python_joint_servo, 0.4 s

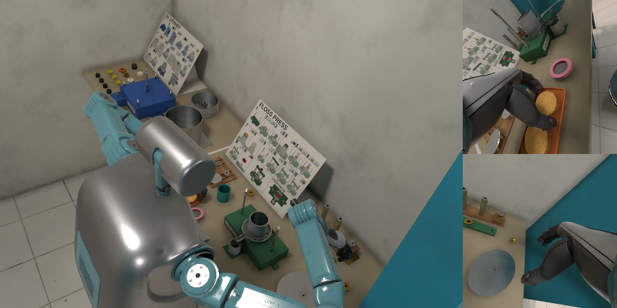R joints 124 63 -93 130 72 -101 92, 463 -294 278, -1 -2 -100, 87 -50 0, 80, tips 15 -1 124, 24 94 125, 7 94 125. L joints 66 90 -93 136 50 -28 15, 339 278 27, 0 0 -100, -71 71 0, 70, tips 15 -4 124, 24 -89 125, 6 -89 125. Torso joints 235. Base. Camera -200 -653 1264, 45 58 -68, 84 -53 10
right.servo_j([2.162, 1.102, -1.631, 2.273, 1.254, -1.756, 1.599])
right.gripper.move(0.080)
right.move_thumb(0.015, -0.001, 0.124)
right.move_index(0.024, 0.094, 0.125)
right.move_middle(0.007, 0.094, 0.125)
left.servo_j([1.146, 1.577, -1.628, 2.381, 0.872, -0.490, 0.269])
left.gripper.move(0.070)
left.move_thumb(0.015, -0.004, 0.124)
left.move_index(0.024, -0.089, 0.125)
left.move_middle(0.006, -0.089, 0.125)
torso.move(0.235)
base.move(0.000, 0.000, 0.000)

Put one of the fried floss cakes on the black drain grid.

right.move_thumb(0.015, -0.002, 0.124)
left.servo_j([1.140, 1.570, -1.633, 2.373, 0.854, -0.488, 0.280])
left.gripper.move(0.060)
left.move_thumb(0.015, -0.010, 0.124)
left.move_index(0.024, -0.083, 0.125)
left.move_middle(0.006, -0.084, 0.125)
